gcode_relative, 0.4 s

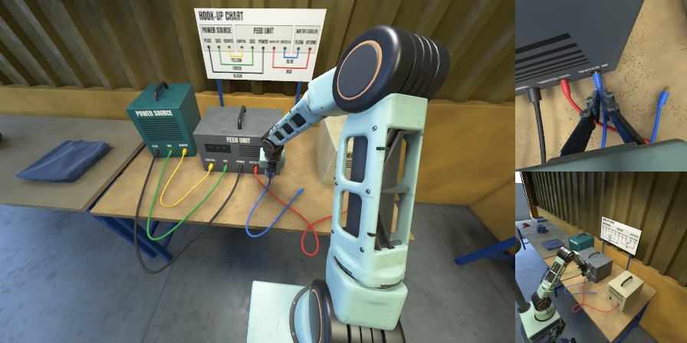R 551 136 70, 32 1 -95, 3 -100 0, 7. Base. Camera 0 143 663, 69 7 -72, 10 -100 0

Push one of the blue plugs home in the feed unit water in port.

G91 G1 X12.8 Y0.0 Z-0.4 A0.0 B0.0 C0.0 S0.0
M100 (base) -0.3 0.0 0.0
